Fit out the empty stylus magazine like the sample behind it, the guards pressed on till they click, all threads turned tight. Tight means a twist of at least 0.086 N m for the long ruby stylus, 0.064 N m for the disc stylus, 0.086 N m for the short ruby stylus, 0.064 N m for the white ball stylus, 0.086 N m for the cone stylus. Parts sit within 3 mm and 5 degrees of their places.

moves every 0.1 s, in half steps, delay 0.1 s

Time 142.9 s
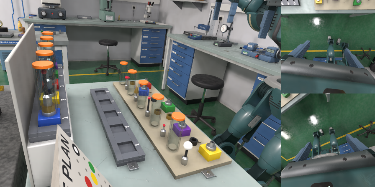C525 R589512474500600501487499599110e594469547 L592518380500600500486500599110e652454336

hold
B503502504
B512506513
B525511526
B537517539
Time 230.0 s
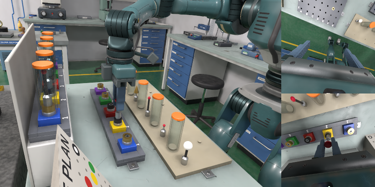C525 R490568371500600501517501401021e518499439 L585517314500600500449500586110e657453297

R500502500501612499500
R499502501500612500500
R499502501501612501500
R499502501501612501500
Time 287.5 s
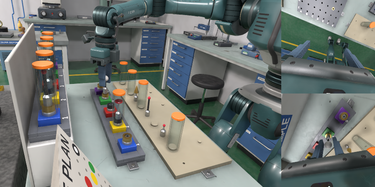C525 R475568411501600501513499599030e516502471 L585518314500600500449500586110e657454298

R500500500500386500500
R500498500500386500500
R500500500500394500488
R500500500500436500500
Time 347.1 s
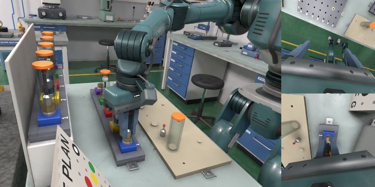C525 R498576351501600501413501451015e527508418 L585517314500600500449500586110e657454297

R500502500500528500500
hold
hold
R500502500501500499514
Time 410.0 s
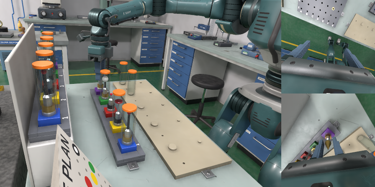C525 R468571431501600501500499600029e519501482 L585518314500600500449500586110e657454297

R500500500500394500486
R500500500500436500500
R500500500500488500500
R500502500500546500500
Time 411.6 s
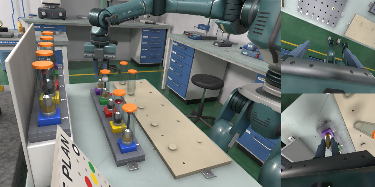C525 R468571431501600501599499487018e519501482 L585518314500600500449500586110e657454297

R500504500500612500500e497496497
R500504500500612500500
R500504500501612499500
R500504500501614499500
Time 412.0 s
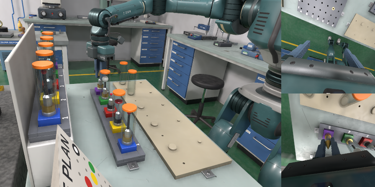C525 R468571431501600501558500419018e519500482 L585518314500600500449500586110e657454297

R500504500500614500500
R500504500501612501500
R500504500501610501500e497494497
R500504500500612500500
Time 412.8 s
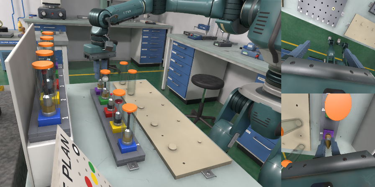C525 R468571431501600501414502449018e519500481 L585518314500600500449500586110e657454297

R500504500500612500500e499492499 Le501500501
R500504500500612500500
R500504500501604499500
R500504500501566499500
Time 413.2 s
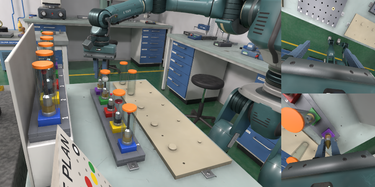C525 R468571431501600501404501528018e519499481 L585518314500600500449500586110e657454297

R500504500500526500500
hold
hold
R500504500500454500510
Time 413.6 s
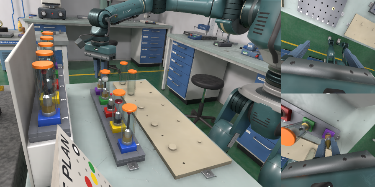C525 R468571431501600501412501547018e519498481 L585518314500600500449500586110e657454297

R500504500500406500500
R500502500500386500500
R500498500500386500500
R500500500500386500500
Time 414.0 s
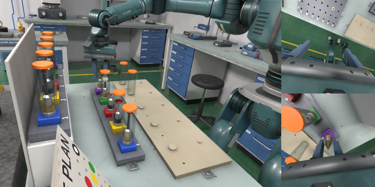C525 R468571431501600501401501485028e519500481 L585518314500600500449500586110e657454297

R500500500500386500500
R500500500499388499500e499498499
R500500500499386499500
R499498499500386500500
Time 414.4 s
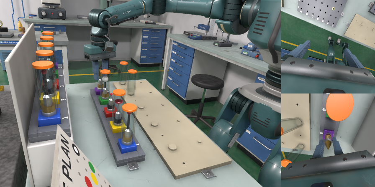C525 R468571431502600501444502417028e519500481 L585517314500600500449500586110e657453297

R500500500500386500500
R500500500500388500500
R500500500497388500500
R500500500499386499500
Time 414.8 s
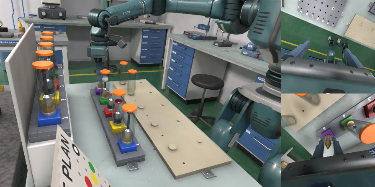C525 R468571431501600501524501403028e519501482 L585518314500600500449500586110e657453297

R500500500500386500500e499498499
R500500500500386500500
R500498500499388501500
R500500500499388499500
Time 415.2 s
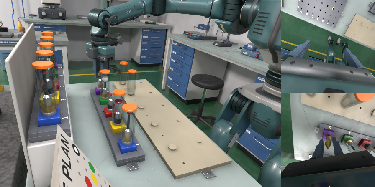C525 R468571430501600501588500452028e519501482 L585518314500600500449500586110e657454297

R500500500499388499500
R500500500500386500500
R500500500500386500500e500496500
R500500500500386500500
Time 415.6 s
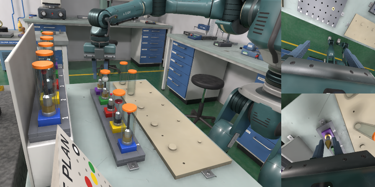C525 R468571431501600501594499533028e519501482 L585518314500600500449500586110e657454297

R500500500499386499500
R500500500499386499500
R499500501500388500500
R499500501500388500500
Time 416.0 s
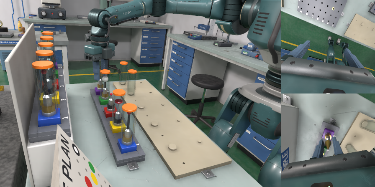C525 R468571430501600501540499592028e519502482 L585518314500600500449500586110e657454297

R500500500500386500500
R500500500500386500500e500496500
R500500500500396500487
R501500499499436499500
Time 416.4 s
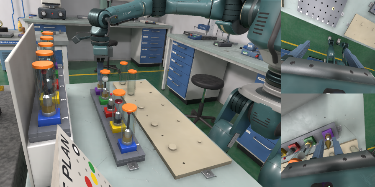C525 R468571431501600501460499592028e519502482 L585517314500600500449500586110e657454297

R500500500500488500500
R500502500500546500500
R500502500500590500500
R500502500500610500496
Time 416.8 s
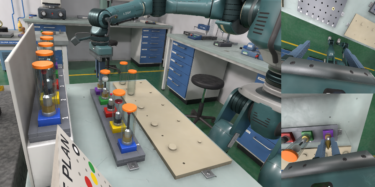C525 R468571431501600501464500593018e519502482 L585518314500600500449500586110e657454297

R500504500500614500500
R500504500500614500500e499494499
R500506500500614500500
R500506500501612499500
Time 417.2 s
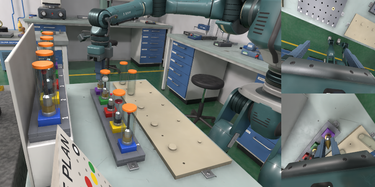C525 R468571431501600501545499589018e519501482 L585518314500600500449500586110e657454297

R500506500501612499500
R500506500500612500500
R500506500501612501500
R500506500501614501500
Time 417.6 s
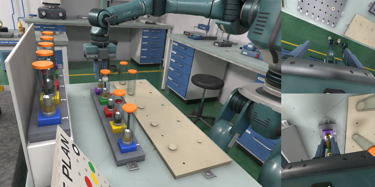C525 R468571431501600501596499528018e519501482 L585518314500600500449500586110e657454297

R500508500500612500500e499496499
R499508499500612500500e497494494
R499508499501614499500
R499508499500612500500
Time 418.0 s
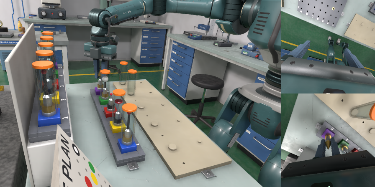C525 R468571431501600501585499448018e519500481 L585517314500600500449500586110e657454297

R500508500501612501500
R500508500501614501500
R500508500500612500500
R499510499500612500500
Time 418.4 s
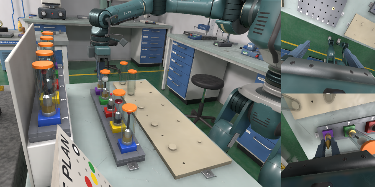C525 R468571431501600501520501402018e519501482 L585518314500600500449500586110e657454297

R499510499501614499500e499496496
R500510500501614499500e499494496
R499510501500614500500e499498499
R499510501500612500500e499500499
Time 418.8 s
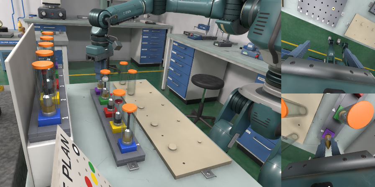C525 R468571431501600501441501419018e519500481 L585518314500600500449500586110e657454297

R499510501500612500500
R499510501501614499500
R499510501501612499500
R500512500501612499500
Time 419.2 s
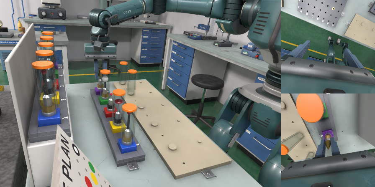C525 R468571430501600501401501488018e519499481 L585518314500600500449500586110e657454297

R500512500501606501500
R500512500501568501500
R500512500501524499500
hold
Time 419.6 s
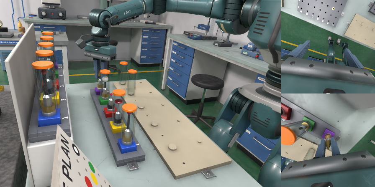C525 R468571431500600501412500547018e519499481 L585518314500600500449500586110e657454297

hold
R500510500500456500510
R500510500499414499500e499500499
R500504500499398499500e499500501
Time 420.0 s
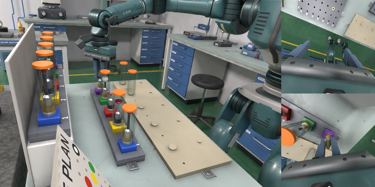C525 R468573431501600501404501529027e519500481 L585518314500600500449500586110e657454297

R500496500500398500500
R500498500500396500500
R499498499499396501500
R500500500499398501500
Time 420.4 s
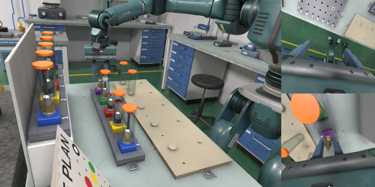C525 R468572431502600501411502455028e519500481 L585517314500600500449500586110e657454297

R500498500500396500500e499494501
R500500500501396499500
R500498500499398499500
R500500500499398499500
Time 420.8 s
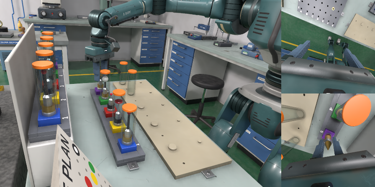C525 R468572430501600501466502406028e519500481 L585517314500600500449500586110e657454297

R499498501500396500500
R500498500500396500500
R500500500500396500500
R500500500500396500500
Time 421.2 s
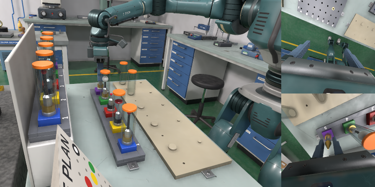C525 R468572431501600501540501408028e519501481 L585518314500600500449500586110e657454297

R500500500499398499500
R500498500499398499500e500496500
R500498500497396500500
R500498500499396501500
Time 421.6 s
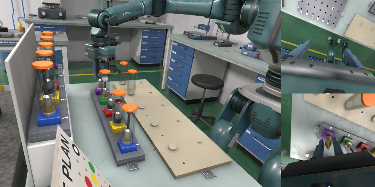C525 R468571431502600501592499460028e519501481 L585517314500600500449500586110e657453297

R500500500500396500500
R500498500500398500500
R500498500500404500482
R501500501500444500500
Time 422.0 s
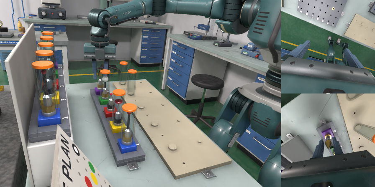C525 R468571431501600501594499534028e519501482 L585518314500600500449500586110e657453297

R500502500500492500500
R500502500500546500500
R500504500500588500500e499494499
R500506500500608500500
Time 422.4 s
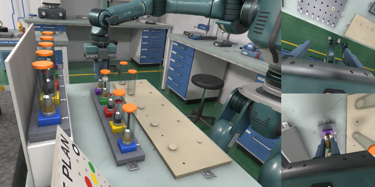C525 R468571431501600501596499528018e519501482 L585518314500600500449500586110e657454297

R500508500501610499500
R500508500501610499500
R500510500500610500500
R500512500500610500500
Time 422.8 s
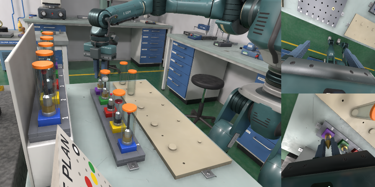C525 R468571431501600501587500450018e519501482 L585517314500600500449500586110e657454297

R500512500500610500500
R500514500501610499500e499496496
R500514500501612499500
R500516500501612499500
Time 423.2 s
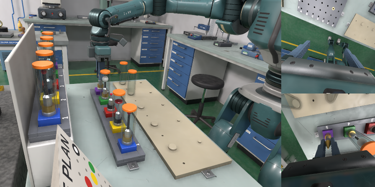C525 R468571431501600501524501403018e519500481 L585517314500600500449500586110e657454297

R500516500501610499500
R500518500500612500500
R500516500500610500500
R500518500501612499500
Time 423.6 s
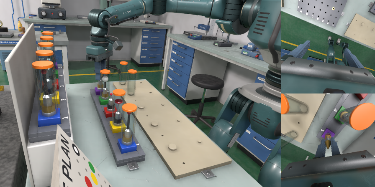C525 R468572431501600501447501415018e519500482 L585518314500600500449500586110e657454297

R501518499501614499500e497498494
R501518499501614499500
R500516500500604500500
R500514500500566500500
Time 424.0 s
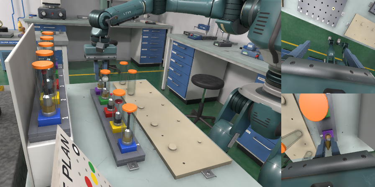C525 R468572431501600501402501479018e519500481 L585518314500600500449500586110e657454297

R500512500500528500500
R500512500
hold
R500512500501500499514
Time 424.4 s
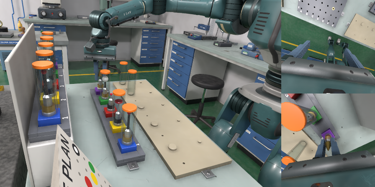C525 R468573431500600501400500500018e519500481 L585517314500600500449500586110e657454297

hold
hold
R500498500
hold
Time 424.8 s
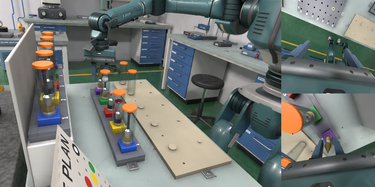C525 R468574431501600501400501500032e519500481 L585518314500600500449500586110e657454297

hold
hold
R500472500
R500442500
R500414500
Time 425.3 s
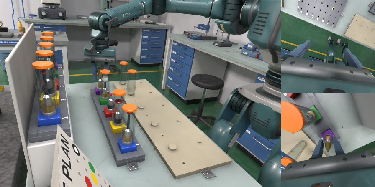C525 R468570431501600501400501500032e519498482 L585518314500600500449500586110e657454297

R503408506500502500523
R514426523
R529458544
R544492568
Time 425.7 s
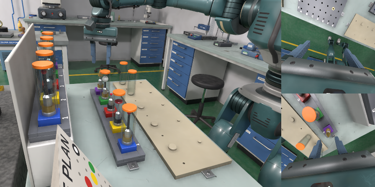C525 R470554434501600501400501500051e522493489 L585518314500600500449500586110e657454297

R555516583
R562526590
R561526589
R551522576
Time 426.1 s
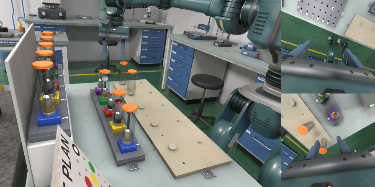C525 R482556451501600501400501500055e533496508 L585518314500600500449500586110e657454297

R537518556
R521510530
hold
hold
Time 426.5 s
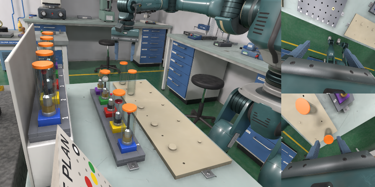C525 R489560461501600501400501500055e539498515 L585517314500600500449500586110e657454297

hold
hold
R499526501
R497554503
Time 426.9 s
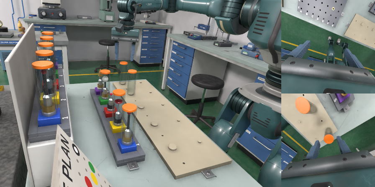C525 R489560461501600501400501500055e539498514 L585518314500600500449500586110e657454297

R499580504
R499590501e486508488
R500582500e485508487
R500558500500500500476e489506489
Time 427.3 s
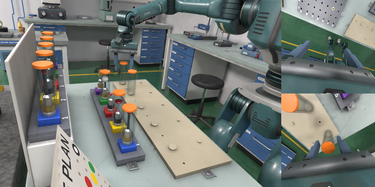C525 R488577462501600501400501500055e537500512 L585517314500600500449500586110e657454297

R501532499
R500512500
R500504500
hold
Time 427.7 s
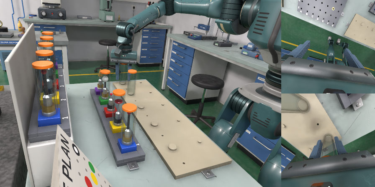C525 R488583462501600501400501500034e536501511 L585517314500600500449500586110e657454297

hold
hold
R500502500500500500496
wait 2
R499482499
R499458496
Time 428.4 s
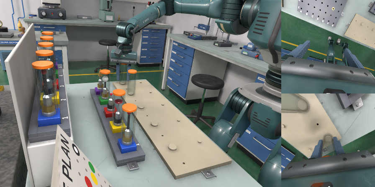C525 R489583462501600502400501500034e536501511 L585518314500600500449500586110e657454297

R493432490
R490418487
R489412483
R488414481
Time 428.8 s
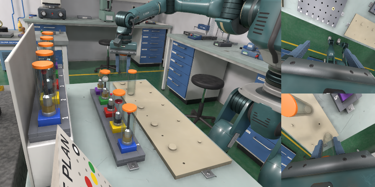C525 R487568459501600501400501500034e536498512 L585518314500600500449500586110e657454297

R490430484
R493448490
R496472493
hold
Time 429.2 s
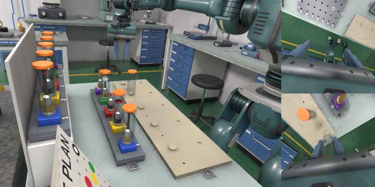C525 R485554456501600501400501500034e535496510 L585518314500600500449500586110e657454297

hold
hold
R489498483e487492484
R475498463e474488467
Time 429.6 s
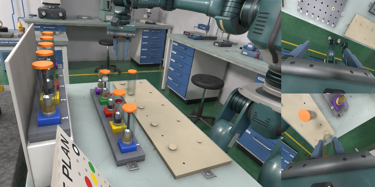C525 R484554455501600501400501500034e534495509 L585518314500600500449500586110e657454297

R460496441e458482443
R453498429
R449496422
R452496424499498501500
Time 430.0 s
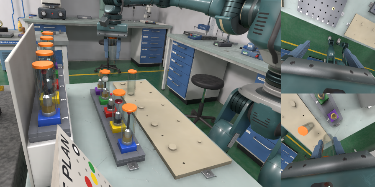C525 R475553441502600502400502500034e525492494 L585518314500600500449500586110e657454297

R458498437
R470498452499500501500
R483498474
R494498491
